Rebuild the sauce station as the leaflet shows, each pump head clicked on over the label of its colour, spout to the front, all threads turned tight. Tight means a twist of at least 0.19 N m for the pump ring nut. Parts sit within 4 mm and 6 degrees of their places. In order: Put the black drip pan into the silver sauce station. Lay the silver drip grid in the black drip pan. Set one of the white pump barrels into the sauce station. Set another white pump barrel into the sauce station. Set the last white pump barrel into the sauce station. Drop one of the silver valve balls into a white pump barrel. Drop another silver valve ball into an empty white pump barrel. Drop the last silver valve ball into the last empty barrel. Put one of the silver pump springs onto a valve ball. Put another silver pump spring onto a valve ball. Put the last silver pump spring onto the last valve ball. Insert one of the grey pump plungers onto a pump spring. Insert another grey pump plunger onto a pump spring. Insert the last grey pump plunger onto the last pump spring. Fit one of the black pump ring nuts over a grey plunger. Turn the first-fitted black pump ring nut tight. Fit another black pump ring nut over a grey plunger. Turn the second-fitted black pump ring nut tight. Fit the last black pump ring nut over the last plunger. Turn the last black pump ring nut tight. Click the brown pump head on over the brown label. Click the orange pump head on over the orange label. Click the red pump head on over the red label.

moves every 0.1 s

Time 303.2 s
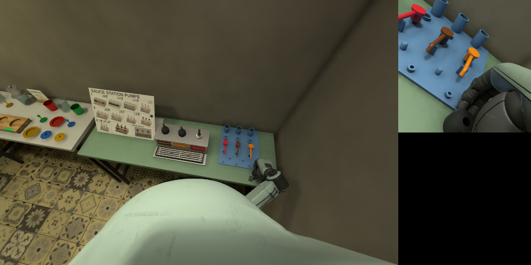C556 R584729333500600499520500598039t520529648i530587650m508587649r487549571e513664254 E492556

R500499500r500501497
R500490500
R500478501
R499470501r500502499
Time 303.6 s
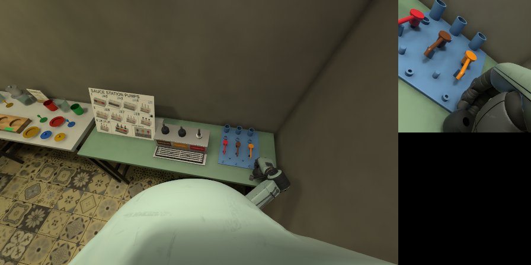C556 R584725333500600499520501598039t520528648i530587650m508586649r487550568e513664253 E492556

R497468502500499500500
R487470507500493500500
R475473514500487500500
R467476520500482500500
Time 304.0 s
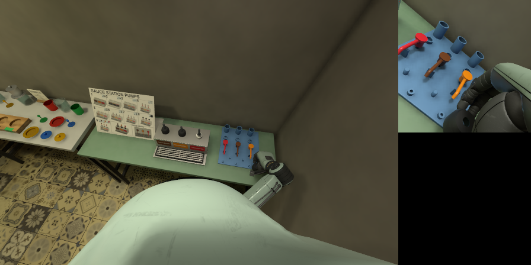C556 R578711337501600500510500599039t520528648i530587650m508586649r487552567e512664254 E492556

R462478523500479501500
R459478524500479501500
R459478524500479501500
R459478524500478501500
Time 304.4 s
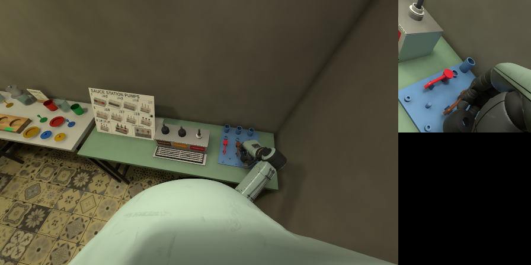C556 R561702347502600500479501598039t520528648i530587650m508586649r487552567e513663258 E492556

R459477524500478501500t500517497
R459478524500478501500
R459478525500478501500
R459478525500479502500
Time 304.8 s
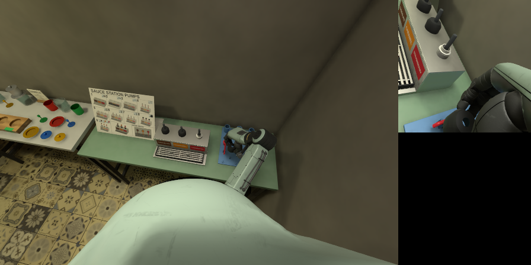C556 R545693356502600500451501587039t520528649i530587650m508586649r487552567e515661267 E492556

R459478524500479502500
R459480524500478501500t500516496i500492499m499491498
R458483525500478501500
R460487523500478501500
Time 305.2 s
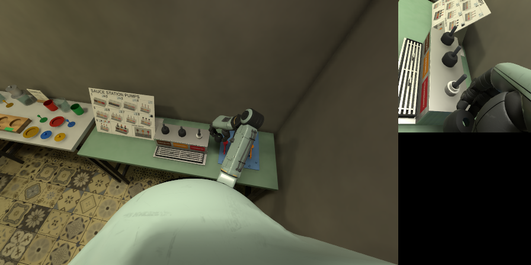C556 R525683368502600500423501564039t520528649i531587650m508586650r487552567e516657280 E492556

R464491521500477501500t500514497i499493499
R468495519500477501500m500492498
R471497518500478502500i499494499
R473498516500479501500t500513497
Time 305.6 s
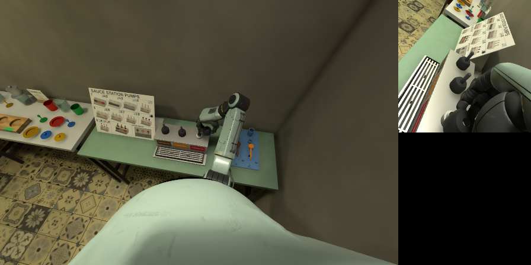C556 R512681376501600500407501537039t520528649i531587650m508586650r487552567e515650294 E492556

R475499515501481501500
R480500511501486501500
R487500507500491500500
R494500503500495500500
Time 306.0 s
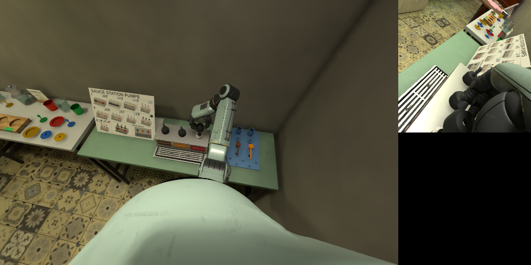C556 R502680381500600501401500513039t520528649i531587650m508586650r487552567e513645302 E492556

hold
hold
hold
R500509500
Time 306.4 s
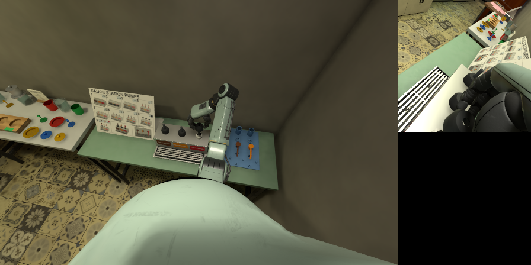C556 R501680382500600501400500510039t520528649i531587650m508586650r487552567e513645303 E492556

R500518500
R500521500
R500519500500500500500
R500516500500499500500
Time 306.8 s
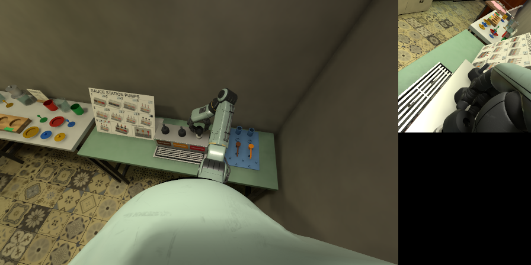C556 R501688382500600500400500510039t520528649i531587650m508586650r487552567e512646302 E492556

R500513500500496500500
R500510500500489500500
R500507500500482500500
R500507501500475500500
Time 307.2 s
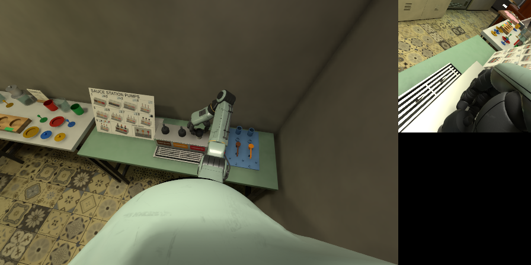C556 R501694382500600500400500493039t520528649i531587650m508586650r487552567e513643306 E492556

R500508501500472500500
R500507501500474500500
R500506500500478499500
R500507500500487499500
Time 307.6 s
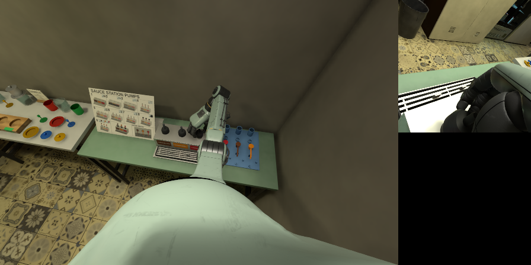C556 R501697382500600500410500456039t520528649i531587650m508586650r487552567e512634316 E492556

R499508500500494500500
R500505500
hold
Rt501515497i499493499
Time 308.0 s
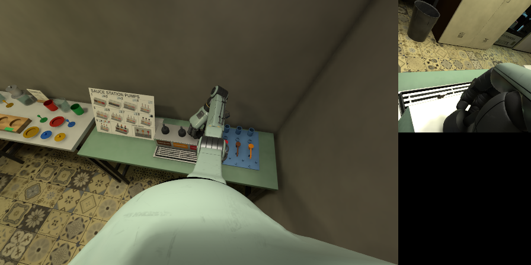C556 R501699382499600500413500451039t520528648i531587650m508586650r487552567e511632318 E492556

Rm500492498
R500502500500503500500
R500502500500518500500t500514497i499494499
R500502500500533500500t500513497m500493498
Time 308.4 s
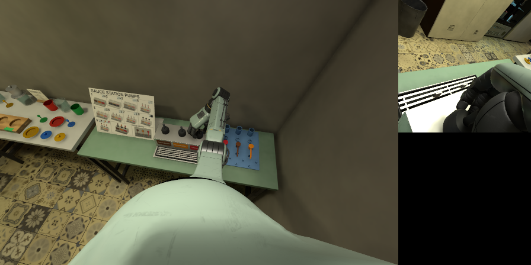C556 R501699382500600500406500467039t520528649i531587650m508586650r487552567e512635315 E492556

R499502499500540500500t500512497
R499502499500543500500
R499502500500544500500
R500502500501544501500t500515497
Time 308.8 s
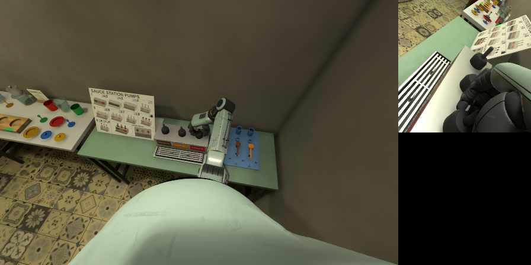C556 R501699382500600499405501530039t520527648i531586650m508586649r487552567e511649298 E492556

R500502499501543501500t500516497m500493498
R499502500501541500500i499494499
R499502500500539500500t501516497m500492498
R499501500500537500500
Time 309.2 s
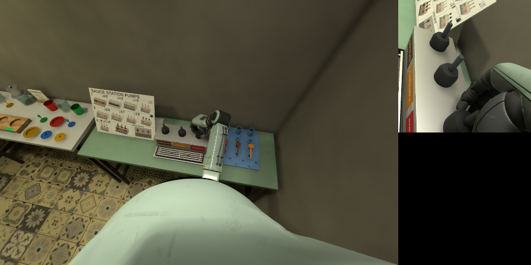C556 R501699382500600499439500579039t519528648i531586650m508586649r487552567e507658281 E492556

R499501500501536500500
R499501500501534500500
R499501500501533500500t501515497m500493498
R499501500501532500500
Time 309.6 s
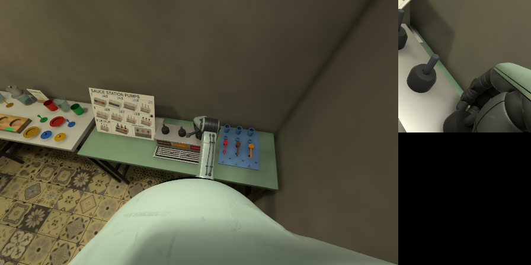C556 R501699382500600500485500599039t519528648i531586650m508586649r487552567e502661271 E492556

R500501501501532500500
R500501501500531500500t502514497i499495499
R499501500500531500500
R499501501500531499500
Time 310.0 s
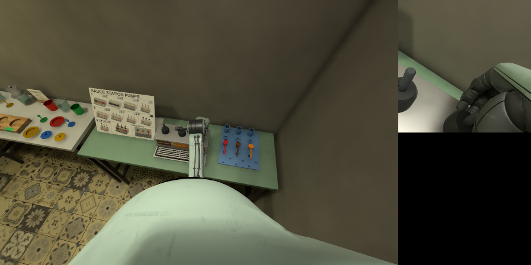C556 R501699382500600500531500595039t519527648i531586650m508586649r487552567e498662268 E492556

R500501501500532499500
R500501500501533500500t502516497
R499501501501534500500
R500501501500536500500
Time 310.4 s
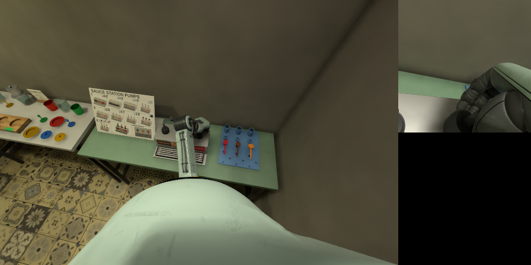C556 R501700382500600500568500573039t519528648i531586650m508586649r487552567e494661273 E492556

R500501501500538500500
R500501501500539500500
R500501501500540500500
R500501501499542500500
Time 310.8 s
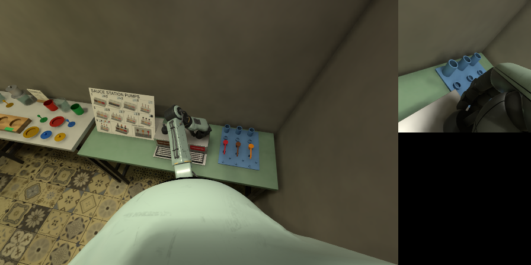C556 R500700382500600501599500516039t519528648i531586650m508586649r487552567e489655287 E492556

R500502501499540500500t501510498i499496499m500495499
R500503501499532499500t500502500i500499500m500499500
R500503500500520500500t500499500i500501500m500501500
R500503500500501500500
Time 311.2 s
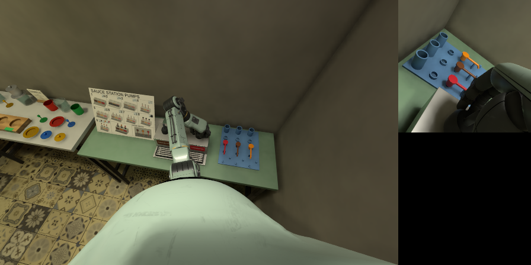C556 R500700382500600500597500478042t519526648i531588650m508587650r487552567e486647301 E492556

R500503500500483500500t501499500i500501500
R500501500500470500500t501499500i500501500m500501500
R500500499500462500500t500496500i500504500m500503500
R500500499501460500500i500503500m500504500
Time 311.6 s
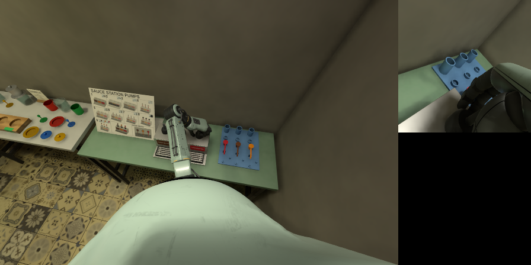C556 R500701382500600499597500526047t519524648i531590650m508590650r487552567e489654289 E492556

R501500499501460501500r500500501
R501500499500461501500t500498500m500501500r500498505
R500500499501463500500r500499506
R500500500501465500500r500499506
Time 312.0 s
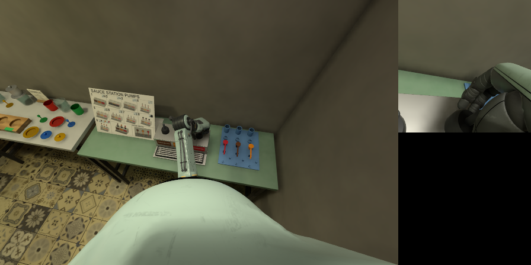C556 R500701382501600499566500575051t519522648i531591650m508592650r487551573e494660274 E492556

R501500499501467501500r500499506
R501500500501468501500r500498505
R501500500501469501500r500498504
R500500500501470501500
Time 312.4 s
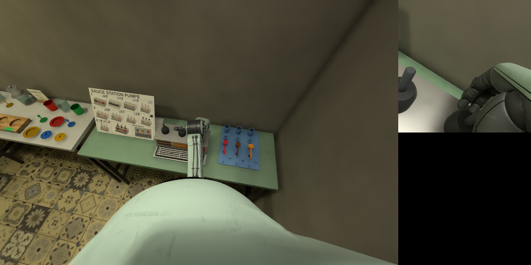C556 R501701382501600500523500597051t519522648i531591650m508592650r487548579e498662268 E492556

R500500499500470501500
R501500500500470501500r500500501
R501500501500470501500
R501500500500470501500
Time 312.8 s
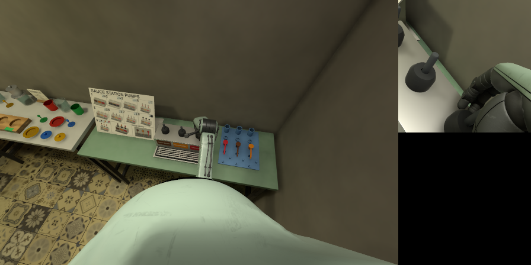C556 R501701382501600500477500597051t519522648i531591650m508592650r487548580e501662270 E492556

R501500500500468501500
R500500500500467501500
R500500500499466501500
R501500500499464501500
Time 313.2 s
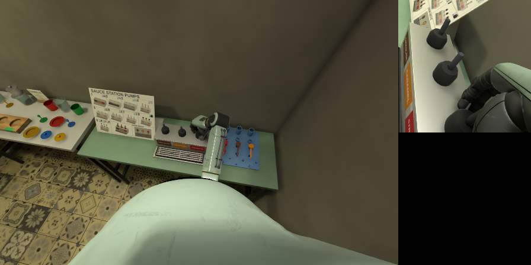C556 R501701382500600501432500573051t519521648i531591650m508592650r487548580e506659279 E492556

R501499501499462501500
R501500500499461500500
R500499500499459500500
R500499500499458500500
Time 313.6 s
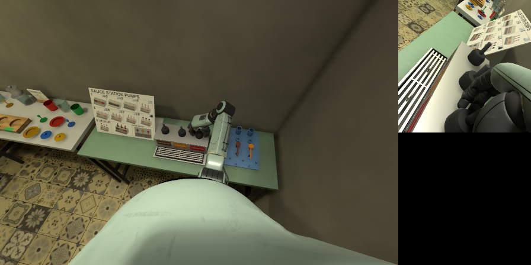C556 R501701382500600501402500520051t519521648i531591650m508592650r487548580e511650295 E492556

R500499501499458500500
R500499501498459500500
R500499500498460500500i500499500
R499498500499466500500t500504500i500496500m500496500
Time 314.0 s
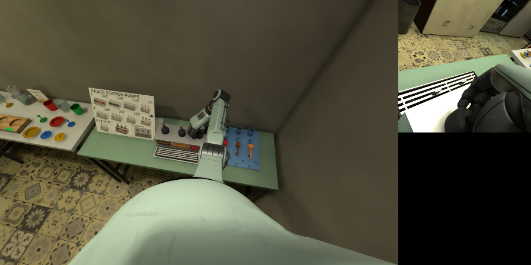C556 R501701382500600500408500460050t519522648i531591650m508591650r487548580e512636313 E492556

R499498500499475500500t500505500i500495500m500495500
R500499500499485499500i500495500
R500499499t500504500i500496500m500495500
R500499499500499500500t500502500i500498500m500499500
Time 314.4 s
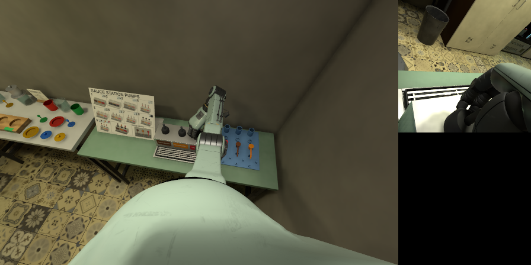C556 R501701382500600500418500443042t519525649i531586650m508586650r487548580e510629320 E492556

Rt501509499i500495499m500496499r500500497
R501500500500501500500t501517496i499493498m500494497r500500496
R501500500500512500500t501517496i499492498m500493497
R500500500500528500500t501518496i499490498m500491498r500500496
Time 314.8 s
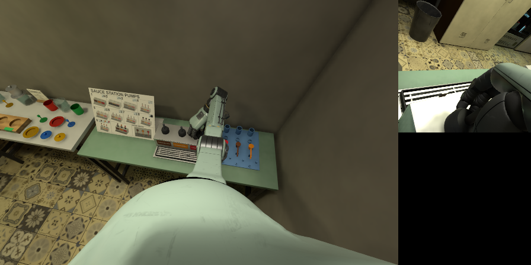C556 R501701382500600500411500455039t519527648i531586650m508586649r487548576e511631318 E492556

R500499499500536500500
R500499499500540500500r500500497
R500500499500542500500t503516497r500501497
R500500499501542500500t503514498i499492499m500492498r500501497
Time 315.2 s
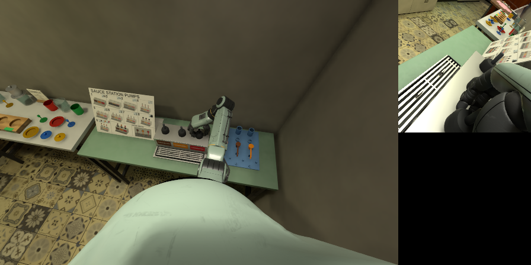C556 R501701382500600499401500515039t518527648i531585650m508586650r487549572e512646302 E492556

R500500499501542500500m500493498r500501497
R500500499501542500500t502513498i499493499r500501497
R499500499501540500500t502511498i499494499m500494499
R499500499500538500500t502509498i499495499m500495499r500501498
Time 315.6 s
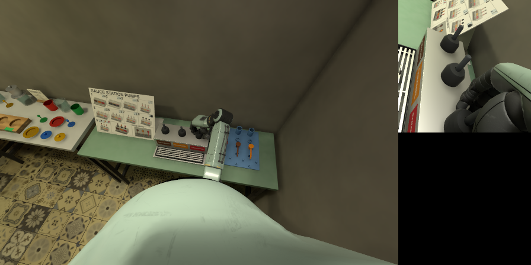C556 R501701382500600500429500570040t518527649i531585650m508586650r487550568e508656284 E492556

R499500500500536500500t503508499m500496499r500502499
R499500500501535499500t503507499i499496499
R499500499501533499500
R499500499500531499500
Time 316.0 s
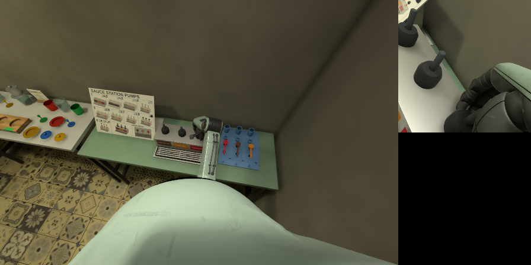C556 R501701382499600500473500596041t519526649i531585650m508586650r487552568e503661272 E492556

R499500500500531499500t502509498
R499500500501531499500i499495499
R499500500501530499500t503510498
R499500500500530499500t503511498i499494499m499494498
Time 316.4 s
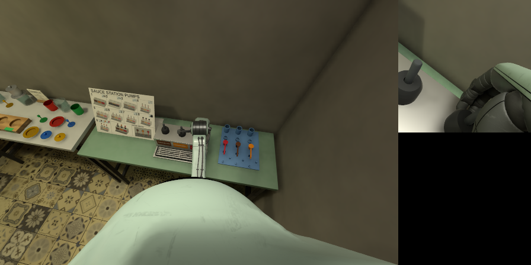C556 R501701382499600500520500598040t519526648i531585650m508586650r487552568e499662267 E492556

R499500500499530499500t503512498
R499500501499531499500i499493499
R499500501500532499500
R499500500500533499500
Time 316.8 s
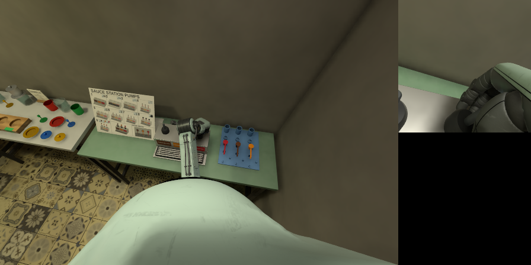C556 R501701382499600501563500577040t520527648i531585650m507586650r487552568e496661271 E492556

R499500501499534499500
R499500501499537499500
R499500501499538499500
R499500501499539500500
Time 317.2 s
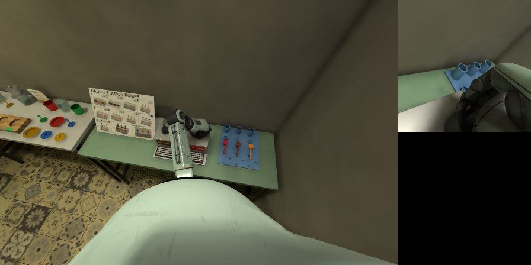C556 R501701382500600501592500538040t519526649i531585650m507585650r487552568e491657282 E492556

R499500501499541500500
R499500501498539499500t501508499i499496499m500496499
R499499501498532499500t500502500i500499500m500499500
R500499501499520500500t500499500i500501500m500501500
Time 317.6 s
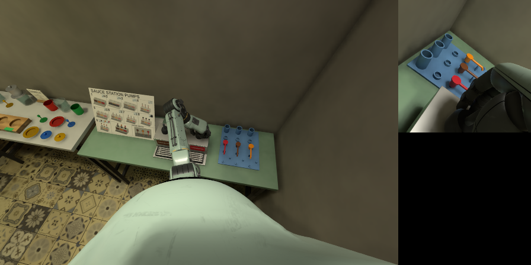C556 R501701382500600501599500483041t519526649i531585650m507586650r487552568e487648298 E492556

R500499501499502500500
R499500500499484500500t501499500i500501500
R499500499499470500500t501499500i500501500m500501500
R500500499499462500500t500496500i500503500m500503500
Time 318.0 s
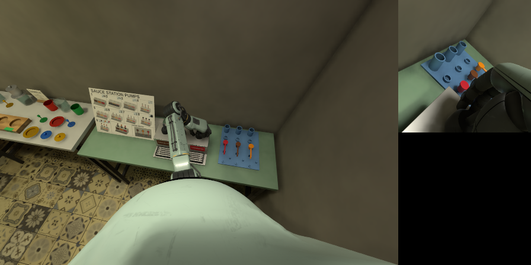C556 R500701382500600500600500509044t519525649i531587650m507588650r487552568e488651294 E492556

R500500499500460500500t500496500i500504500m500505500
R500500499501460500500r500500501
R500500499501460500500i500503500m500501500r500498505
R500501499500462500500i500501500r500499506
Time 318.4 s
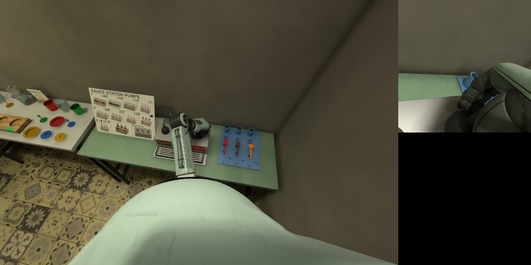C556 R500701382500600500581500559051t519521649i531591650m507592650r487552569e492659278 E492556

R501501499500465500500m501499500r500499506
R501500500501467501500r500499506
R500500500501468501500r500498505
R500501499501468500500r500498504
